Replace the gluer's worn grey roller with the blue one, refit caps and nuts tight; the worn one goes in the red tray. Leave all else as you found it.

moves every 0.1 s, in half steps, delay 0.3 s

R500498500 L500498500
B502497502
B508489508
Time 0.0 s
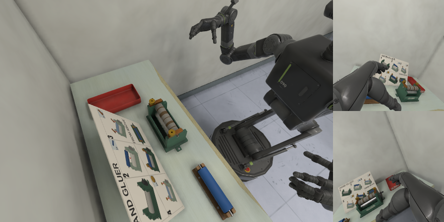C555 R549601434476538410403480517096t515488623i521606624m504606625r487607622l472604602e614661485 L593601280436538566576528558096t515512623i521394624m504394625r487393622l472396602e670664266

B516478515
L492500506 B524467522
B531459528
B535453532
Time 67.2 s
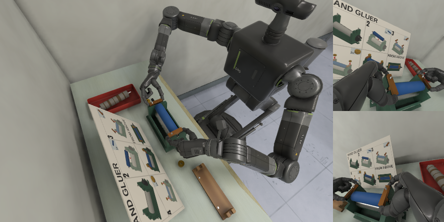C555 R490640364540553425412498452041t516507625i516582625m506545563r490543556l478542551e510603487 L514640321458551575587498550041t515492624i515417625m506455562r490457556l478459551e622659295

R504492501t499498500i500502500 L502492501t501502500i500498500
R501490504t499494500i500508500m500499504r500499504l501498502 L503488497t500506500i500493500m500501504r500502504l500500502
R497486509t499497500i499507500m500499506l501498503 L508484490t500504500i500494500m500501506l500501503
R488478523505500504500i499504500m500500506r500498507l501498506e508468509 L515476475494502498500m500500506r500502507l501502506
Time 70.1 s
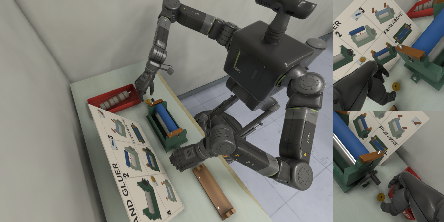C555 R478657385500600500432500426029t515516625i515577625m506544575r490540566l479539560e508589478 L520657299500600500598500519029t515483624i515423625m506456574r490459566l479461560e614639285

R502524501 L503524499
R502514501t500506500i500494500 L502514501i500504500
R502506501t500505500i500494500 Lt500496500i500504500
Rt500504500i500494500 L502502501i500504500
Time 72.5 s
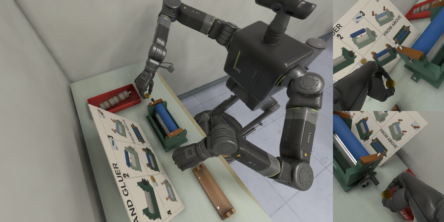C555 R478652385500600500435500424011t515528624i515563625m507544565r490541557l479541552e509587479 L520652300500600500599500515010t515471624i515436625m507456566r490460559l479460553e613637284

R533458408500488500500 L460456582500514500500t502483495m500499499r499499499l500499499
R533486412500490500500 L463482578500510500500
R530500428500492500500 L470496564500508500500
R521504456 L482504541r500499499l500499500
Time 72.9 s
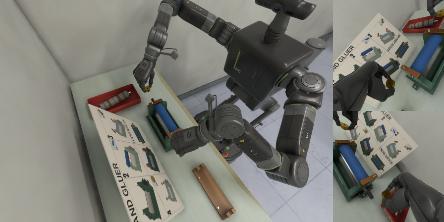C555 R482632375500600500442500419011t515528624i515563625m507545563r490542556l478542551e510578473 L516633307500600500600500507010t515471624i516436625m507456564r490459557l479460551e601628286

R511502478 L491504520
L499502508
R502500501
L502498501
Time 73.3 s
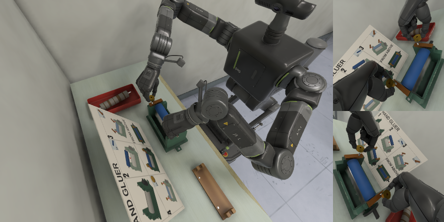C555 R487631361500600500447501415011t515528624i515563625m507545563r490543556l478542551e509576460 L510631320500600500600500501011t515471624i516436625m507455563r490458556l478458551e592627291

hold
hold
R502500501 L503498499
R502502501499500497500 L503502499501500503500
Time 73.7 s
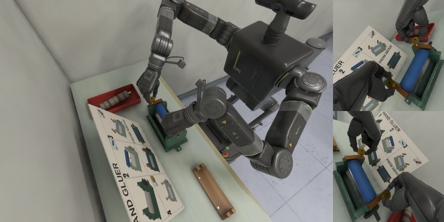C555 R487632360500600500447500415011t515528624i515563625m507545563r490543556l478542551e509576459 L509632321500600500600500501011t515471624i516436625m507455563r490457556l478458551e592627292

R502504501 L503504499
R501504503499500497500 L503506499
R501504503 L502504501
R502504501 L502504501499500502500t503483495
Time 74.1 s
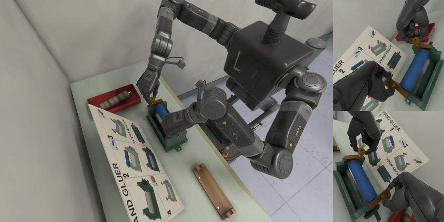C555 R487632360501600500447500415011t515528624i515563625m507545563r490543556l478542551e508576459 L509632321499600501600501501011t515471624i516436625m507455563r490457556l478458551e592627292

R502504501 L502506501
R502506501 L504506501
R504506501 L504504501
L502502501
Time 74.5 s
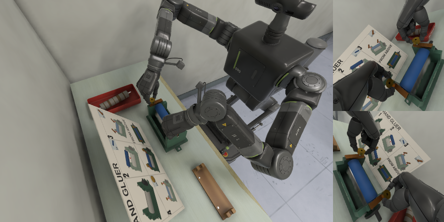C555 R487634360502600499447500415011t515528624i515563625m507545563r490543556l478542551e508577460 L509634320499600500600501501011t515471624i516436625m507455563r490457556l478458551e593628291

hold
hold
R502500501t501508498i501491498 L502500501t501492498i501509498
R503502503t500499500i500499500 L504500499t499500500i500501500
R511500510i500501500 L513498498t500501500i500499500
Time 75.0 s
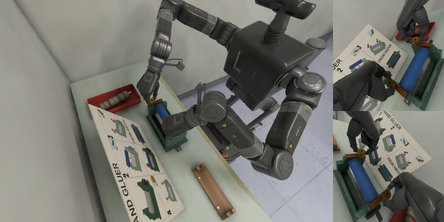C555 R487635360502600499447500415011t515528624i515564625m507545563r490543556l478542551e508577460 L509635321498600500600502501011t516471624i516436625m507455563r490457556l478458551e594629291

R516500522t500498500i500501500 L525498500501500498500t500502500i500499500
R501498536501500503500t500497500i500500499 L529498520t500503500i500500499
R476500541t500496500i501497499 L520498542499500497500t500503500i500502499e492496504
R458500507 L482498542i501508499
R459498463t500499500i501493499e494502449 L445496520499500497500i502511498
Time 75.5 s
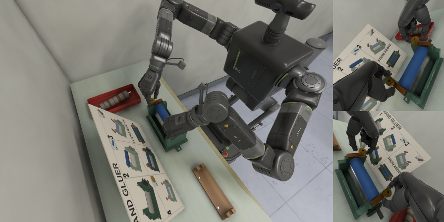C555 R489635362502600499447500415017t515527624i514573627m507545563r490543556l478542551e508577461 L512635321499600501600501501017t516473624i515427627m507455563r490457556l478458551e595630291

R488498448i500499499m500499504r500500503l500499503e497492440 L450498486i501503499m500501503r500501502l500501502
R520500458i500501500m500498507r500499504e501488458 L480500460i500499500m500501507r500501504
R545496465m500498507r500498507l501498506e502492469 L498498442t499501500i499497501m500502507l501502506
R556494464499500502500m500500502e504488468 L502496435m500500506
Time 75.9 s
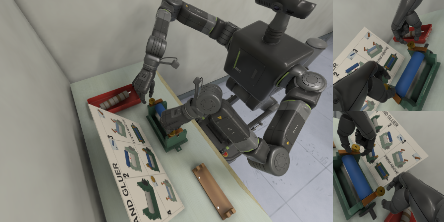C555 R482635361501600499447500415017t515524624i515568625m507545563r490543556l478542551e508579461 L506635326500600500600500501016t516475624i516433625m507455563r490457556l478458551e591628293

R563496495t510504501m500500502r500498503 L533498444t489498500r500500502
R556496533t512509500m500500502r500500502l500500502 L568498459t483493500r500500502
R517498550t504505500 L556500502t486489499
R479498544t500501500m500500502r500500502 L523498546t497497500m500500501r500500502l500500501
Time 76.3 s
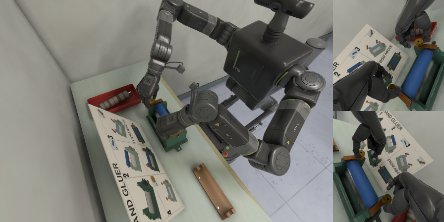C555 R489635356501600500447500415024t510517625i515569625m507543569r490541563l479540557e508577454 L505635319501600500600499500026t530485625i516431626m507457571r490458560l479460556e591627293

R455498540t498500500m500500502l500500501 L501496566t501500500m500500502r500500502
R443500540t498499500m500501502 L498496571r500500502l500500501
R439500507 L468498559t502501500i502509499r500500502
R451498463i499492499 L437496530i503514498r500501501
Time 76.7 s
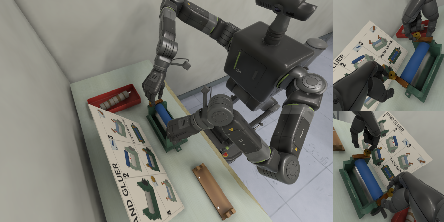C555 R492635361500600499448500415018t517525625i517572626m507543572r490540565l478540558e509576461 L514635318499600500600501502018t513474624i514427626m507456572r490459563l478460558e597629289

R489498444i499498500l501499501e494498435 L448496485i500505499r500501501l501501501
R525500456e502486461 L482502454i499500500r500501501
R550496464i500501500 L502498437i499498501
R560496465t504501500 L507498433t494500500r500500501
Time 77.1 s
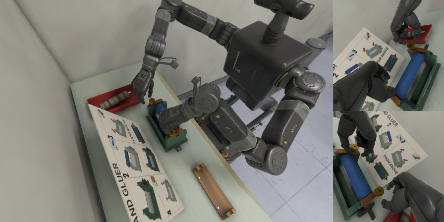C555 R481635361501600500447500415017t515524625i515569625m507544574r490540566l478540559e507579460 L505635327500600500600500501016t515475624i516432625m507456574r490459565l478460558e589628294

R566496499t510504500 L538500441t489500500
R558496534t513510500 L571500458t483498500
R518500548t504505500 L558500496t484492499
R478500541t500501500 L522498543t494497499
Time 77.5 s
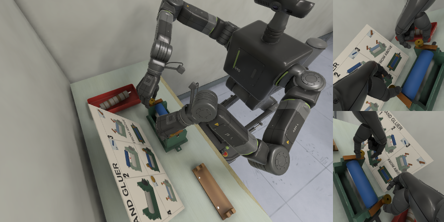C555 R489635356500600500447500415025t509517625i515569625m507544574r490540566l479539560e508576454 L505635320500600501600500500022t534481624i515430626m507456574r490460566l479461559e591627293

R453498541t498499500 L501496566t498499500
R444498541 L498498571t501500500
R441500508i499494499e496508488 L469498561i502508499
R452498461i500493499 L438496528t501500500i503513498
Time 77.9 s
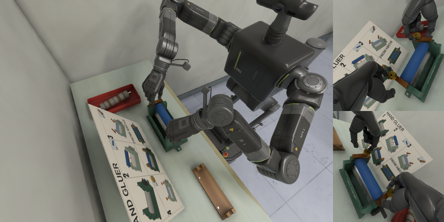C555 R492635361500600499447500415018t516525625i516572626m507544574r490540566l479539560e509576461 L514635318500600500600500502019t514476624i514427626m507456574r490460566l479461559e597629289

R489498444i500498500 L449496483i501504499
R526500454 L482502454i499500500
R550498464i500501500 L501500439
R560496465 L506500432t494499500
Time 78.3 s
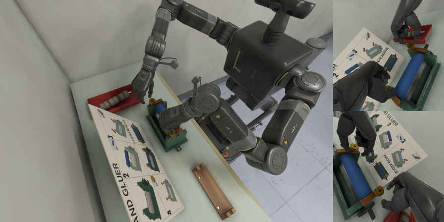C555 R481635361501600500447500415017t515524624i515569625m507544574r490540566l479539560e508578460 L505635327500600500600500501017t515476624i516432625m507456574r490460566l479461559e590628294

R566496499t510504500 L538500441t489498500
R558498534t513510500 L571500458t482494500e559508461
R517500550t504505499 L558500498t482489498
R477498543t500501500 L522498543t496497499
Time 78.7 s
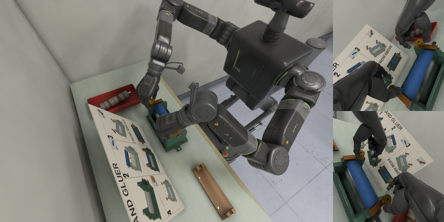C555 R489635356500600500447500415025t510517625i515570625m507544574r490540566l479539560e508576454 L505635320500600500600500500025t533483625i515431625m507456574r490460566l479461559e590628293

R453496541t498499500 L503498566t501500500
R445498539i499498500e500508525 L498498571i501501500
R441500506i499493499 L467498561i502508499
R454496460i500493499 L438496528i503513499
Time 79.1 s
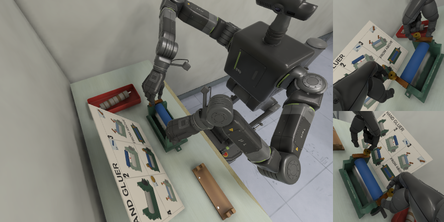C555 R491635362500600499447500415019t517525624i516573626m507544574r490540566l479539560e509576461 L514635317500600500600500502018t512475624i514427626m507456574r490460566l479461559e598629288

R489498444i500498500 L449498483i501504499
R525500456 L482502454i499500500
R550498464i500501500 L502498437
R560496465 L507498433
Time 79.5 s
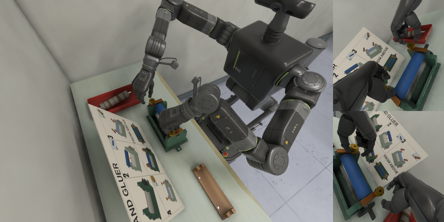C555 R481635361501600500447500415017t516524624i515569625m507544574r490540566l479539560e508577460 L506635327500600500600500501017t514476624i516432625m507456574r490460566l479461559e590628294

R565498496t510505501 L538498441t489498500i500499500
R558498536t512510500e511480544 L571500458t482495500
R517500550t504505500e506492557 L558500498t482490498
R477496543t500501500 L522498543t496497499
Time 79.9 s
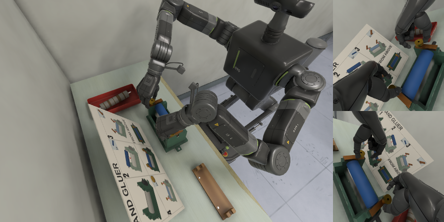C555 R489635356500600500447500415025t510517625i515569625m507544574r490540566l479539560e508576454 L505635320500600501600500500024t533483625i515431625m507456574r490460566l479461559e591627293

R453498541t498499500 L503496566t501500500
R444500541t498499500 L498500571
R441502506i499493499 L467500561i502509499
R452496461i500492499 L438496528i503514499
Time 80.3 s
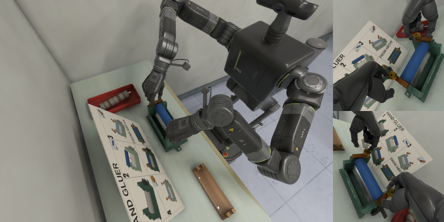C555 R491635361500600499447499415018t517525625i516573626m507544574r490540566l479539560e509574461 L514635318499600500600501502018t512475624i514427626m507456574r490460566l479461559e598629289

R490498442i500498500 L449496483i501504500
R527500456 L482500454
R550498464i500501500 L502498437i499498500
R559496467e508480471 L507498433
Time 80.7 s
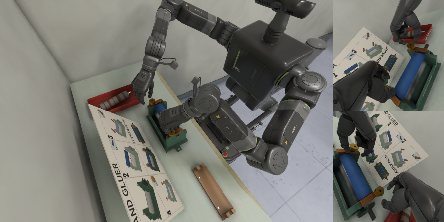C555 R481635361501600500447500415017t515524625i515569625m507544574r490540566l479539560e508578460 L505635327500600500600500501017t515476624i516432625m507456574r490460566l479461559e590628294

R566496499t511504500e509478503 L538500441t489499500
R560498535t513510500e511480544 L571500458t482496500
R518500548t505505499 L558500496t481490498
R478498541t500501500 L522496543t495497499
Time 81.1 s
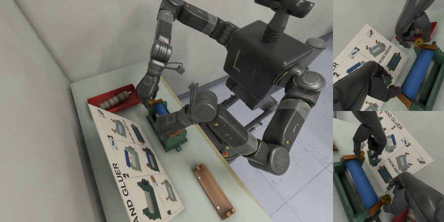C555 R489636356500600500447500415025t509517625i515569625m507544574r490540566l479539560e508576454 L505635320500600501600500500023t533482624i515431625m507456574r490460566l479461559e591627293

R452498543t498499500 L503496566t500499500
R444500541 L498498571t503501501
R441500508i499494499 L468500559i502509499
R454496460t499500500i500493499 L438498528i502513499e455482529
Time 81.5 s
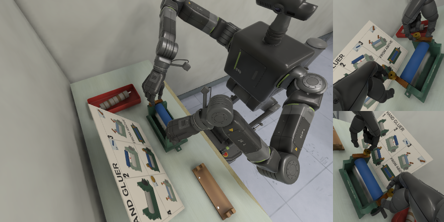C555 R492635361500600499447500415018t517525624i516572626m507544574r490540566l479539560e509574461 L514636318500600500600500502018t512475624i514427626m507456574r490460566l479461559e597630289

R490496442i500498500 L449496483i501504500
R525502456 L482500454i500500501
R550500464i500501500 L502500437i500499500
R559496467 L506500432
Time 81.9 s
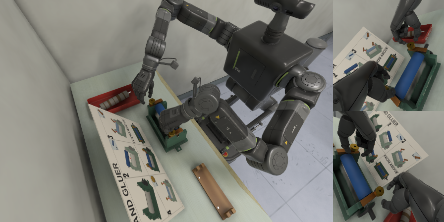C555 R481635361501600500447500415017t515524624i515569625m507544574r490540566l479539560e508577460 L505636327500600500600500501017t515476625i515432625m507456574r490460566l479461559e590628294

R564496498t511503501 L538500441t490498500
R558498534t514509500e511480544 L571500458t482495499
R518500548t505505499 L558500498t481490498
R482498541t500501500 L521498539t495497499
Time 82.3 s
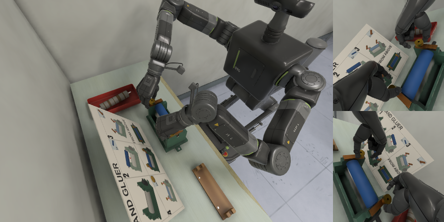C555 R489636356500600500447500415025t509517625i515570625m507544574r490540566l479539560e508576454 L505635320500600501600500500023t533482625i515431625m507456574r490460566l479461559e591627293

R471496524t498500500 L498496539t500501500
Rt498499500 L496498524
Ri499496500 Lt502501501
Ri499494500 Li501505500
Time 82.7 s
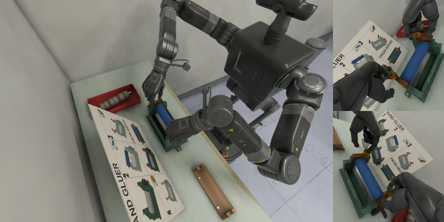C555 R492636361500600499447500415018t517525624i516572625m507544574r490540566l479539560e510574461 L514636317500600500600500502017t512475624i514429625m507456574r490460566l479461559e598629288

Ri499492499 Lt501500500i502507500
Ri499490499 Li502509500
Ri499488498 Li502511499
Ri500487498 Li503512498
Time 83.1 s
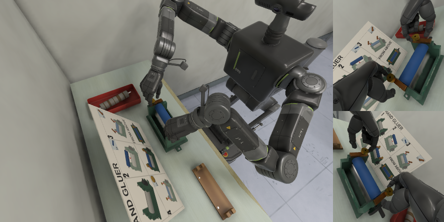C555 R490635362500600499447500415021t515524624i515576626m507544574r490540566l479539560e509574462 L513636319500600500600500502021t515476625i514425626m507456574r490460566l479461559e597629289

Ri501486498 Li503512498
Ri501485497 Li503513497
Ri501484497 Li503514497
R494500517i502483497 L508498521i503514497
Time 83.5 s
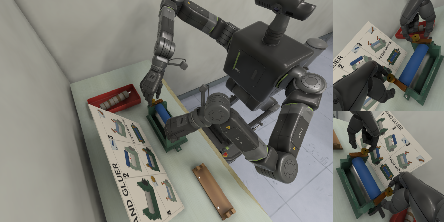C555 R490636362500600499447500415021t515524624i514575626m507544574r490540566l479539560e509574462 L513636319500600500600500502020t515476624i514425626m507456574r490460566l479461559e596629289

R475500536i502483497 L512496546i503515497
R457500528i502482496 L497496560i503516497
R449500487i502481496 L457496547i504521497
R466496449i501494498 L439498505
R501500446i499508502 L460502468i499494501
